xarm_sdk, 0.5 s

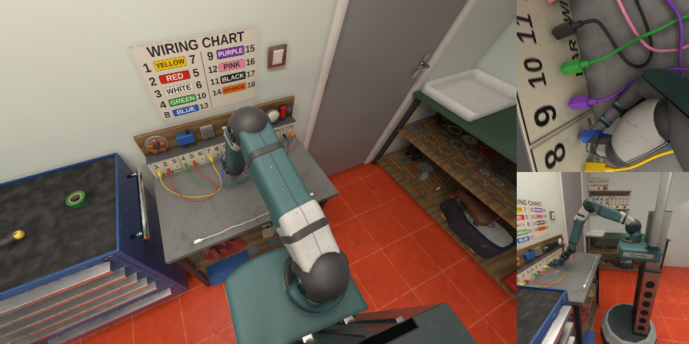R 710 115 46, 86 47 -19, 3 -42 -90, 0, tips 12 36 124, 16 57 126, 7 45 63. Base. Camera 9 149 828, 57 -19 -80, -32 -95 0
arm.set_servo_cartesian([710.1, 114.6, 46.3, -102.0, -22.3, -56.8])
arm.set_gripper_position(0)
arm.move_thumb(12.5, 36.4, 123.6)
arm.move_index(15.9, 56.5, 125.6)
arm.move_middle(6.6, 45.1, 63.1)
base.move(0.0, 0.0, 0.0)

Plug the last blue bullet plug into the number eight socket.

arm.set_servo_cartesian([729.2, 118.6, 51.5, -101.5, -22.6, -57.0])
arm.move_thumb(17.9, 62.9, 111.9)
arm.move_index(21.8, 28.7, 111.8)
arm.move_middle(6.6, 45.2, 63.2)
